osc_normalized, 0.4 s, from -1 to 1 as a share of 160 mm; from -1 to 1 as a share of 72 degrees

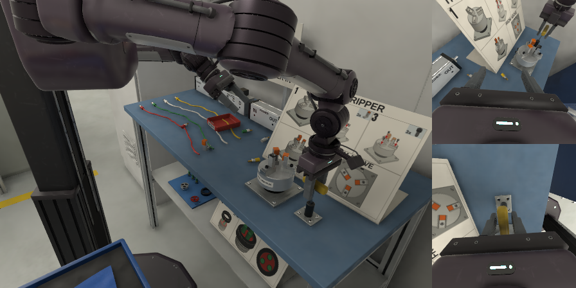R 572 -155 93, 1 2 -100, -87 -50 -1, 33. L 428 167 204, 67 -41 -61, -52 -85 0, 80. Base. Camera 270 -707 581, 8 85 -51, 100 -9 0

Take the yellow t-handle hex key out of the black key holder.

[-0.001, 0.001, -0.055, 0.000, 0.000, 0.000, 0.41, 0.000, 0.000, 0.000, 0.000, 0.000, 0.000, -0.45, 0.000, 0.000, 0.000]
